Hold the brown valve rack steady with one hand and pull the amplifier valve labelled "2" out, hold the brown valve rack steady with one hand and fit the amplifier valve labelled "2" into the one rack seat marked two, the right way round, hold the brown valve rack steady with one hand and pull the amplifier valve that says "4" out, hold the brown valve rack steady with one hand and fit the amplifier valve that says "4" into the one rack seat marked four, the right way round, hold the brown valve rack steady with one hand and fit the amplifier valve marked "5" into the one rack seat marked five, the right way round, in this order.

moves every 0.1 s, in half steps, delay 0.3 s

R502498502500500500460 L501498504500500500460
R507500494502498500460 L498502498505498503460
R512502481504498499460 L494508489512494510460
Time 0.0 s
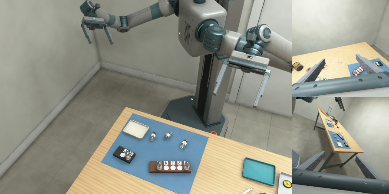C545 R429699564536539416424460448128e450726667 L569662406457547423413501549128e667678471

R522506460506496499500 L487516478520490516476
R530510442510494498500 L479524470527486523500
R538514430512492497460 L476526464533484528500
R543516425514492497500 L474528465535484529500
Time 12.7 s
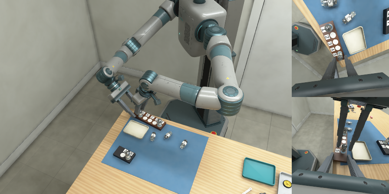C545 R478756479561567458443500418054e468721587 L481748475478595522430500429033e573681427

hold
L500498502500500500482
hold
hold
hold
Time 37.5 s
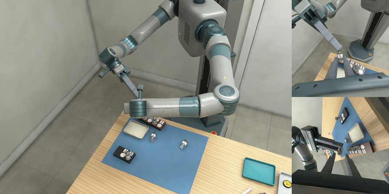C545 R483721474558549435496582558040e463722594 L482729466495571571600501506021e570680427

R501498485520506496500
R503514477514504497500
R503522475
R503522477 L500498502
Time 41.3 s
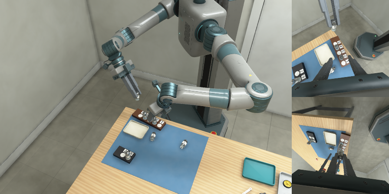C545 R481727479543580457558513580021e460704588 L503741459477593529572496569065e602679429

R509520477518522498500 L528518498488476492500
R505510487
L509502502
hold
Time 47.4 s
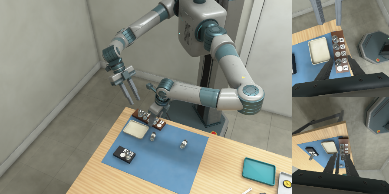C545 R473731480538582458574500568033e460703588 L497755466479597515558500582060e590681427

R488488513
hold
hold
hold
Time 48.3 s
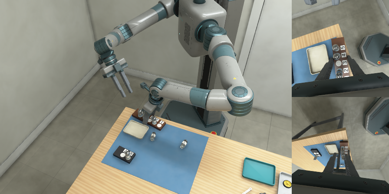C545 R467726484538582458574500568033e457700591 L492758470479597515558500582054e584681427

hold
L500474502
L502450502
L503434497500498500500
L506434489500496500500
L512450469500492500500
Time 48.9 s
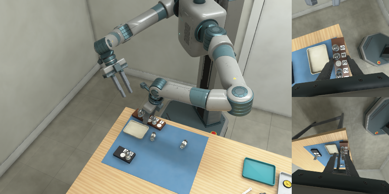C545 R467726484538582458574500568033e457700591 L492755469479597515558500582054e584681427

L519466447500486500500
L527482418500480500500
L535490398498476500500
L540494385498472500500
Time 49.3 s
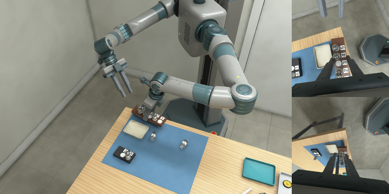C545 R467726484538582458574500568033e457700591 L494746463478597514553500585054e588679427

L541496380498472500500
L541496380498470500500
L541496378498470500500
L541496378498470500500
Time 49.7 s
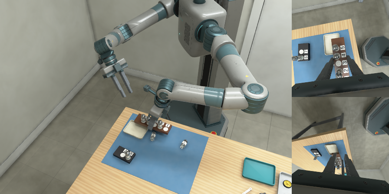C545 R467726484538582458574500568033e457700591 L500746444476597511540500592054e599679428

L543496378498472500500
L543496380498472500500
L543496380498472500500
L542498382500472500500
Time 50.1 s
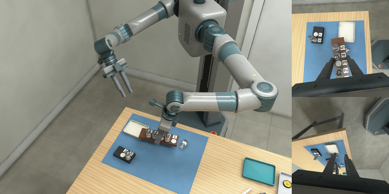C545 R467726484538582458574500568033e457700591 L505746426475597507526500597054e607679430

L539502389500472500500
L529512416498478500500
L519524447
L509540477
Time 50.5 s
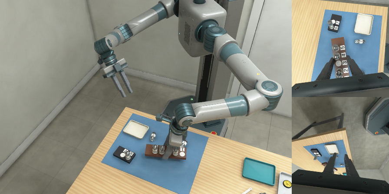C545 R467726484538582458574500568033e457700591 L512746406474597503510499599054e611679431

L505550493498498500500
L502550500
L502538502
L500520502
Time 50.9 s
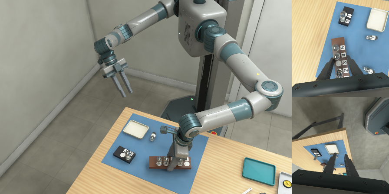C545 R467726484538582458574500568033e457700591 L515752399474597501504500600054e611679431

L503508503
hold
hold
L501498504500500500517
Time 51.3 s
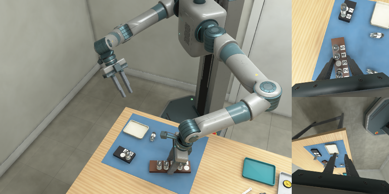C545 R467726484538582458574500568033e457700591 L515758399474597501504500600054e611680431

hold
hold
L500498502
L500494502
L500474502
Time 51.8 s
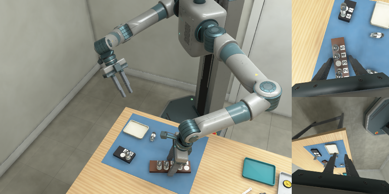C545 R467726484538582458574500568033e457700591 L515758399474597501504500600071e610680431

L500448502
L501422504
L503406503
L509402502
L517402502
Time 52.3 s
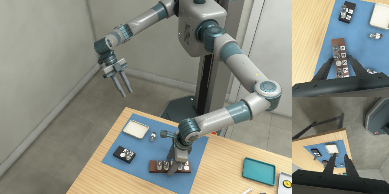C545 R467726484538582458574500568033e457700591 L514754399474597501504500600071e611679431

L535402501
L549402501
L551414501
L544432503
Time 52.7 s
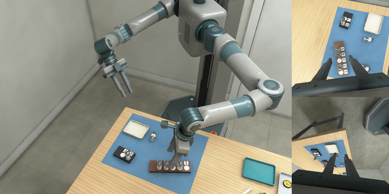C545 R467726484538582458574500568033e457700591 L516738399474597501504500600071e613678432

L527458502
hold
hold
hold
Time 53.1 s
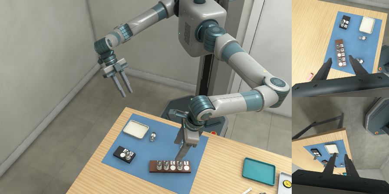C545 R467726484538582458574500568033e457700591 L524724399474596501504500600071e618677433

hold
hold
hold
hold
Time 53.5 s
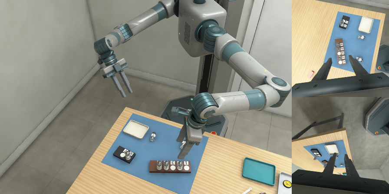C545 R467726484538582458574500568033e457700591 L524723399474597501504500600071e618677433

hold
hold
hold
hold
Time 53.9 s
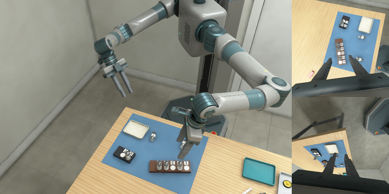C545 R467726484538582458574500568033e457700591 L524723399474597501504500600071e618677433

hold
hold
